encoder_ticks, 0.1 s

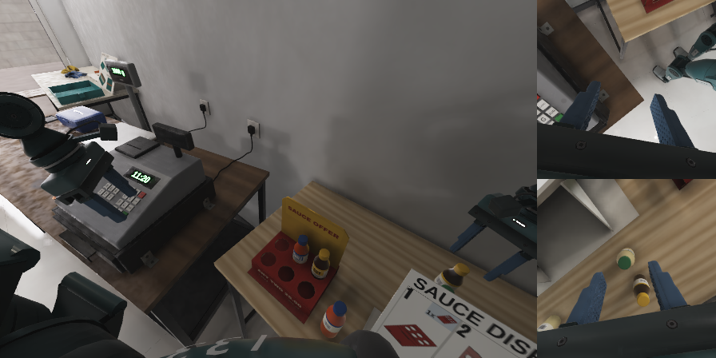R joints 87 53 -88 94 103 -90 -94, 456 -244 251, -17 18 -97, 70 71 1, 52. L joints 96 115 -86 125 107 -85 -47, 276 429 306, 20 -28 -94, -84 -54 -2, 61. Torso joints 489. Base. Camera 108 33 627, 71 30 -64, 39 -92 0
3040,2651,1045,3120,3214,1022,976,52,3142,3352,1065,3465,3266,1085,1516,61,489,0,0,2048

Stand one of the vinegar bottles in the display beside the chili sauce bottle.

2976,2645,1030,3085,3172,1060,860,52,3142,3351,1064,3464,3266,1085,1516,61,489,0,0,2048
